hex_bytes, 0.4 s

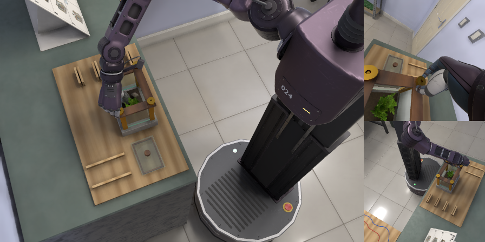R -164 1026 501, 0 100 0, -9 0 -100, 11, tips 13 21 105, 13 54 105, 6 37 54, -8 35 48, -18 35 43. Base. Camera 2066, 2 91 42, 100 -2 0

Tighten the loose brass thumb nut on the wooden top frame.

800800800800800800DA17508068078A27FE8068007FF81D8017F381A7FF7F380F800800800
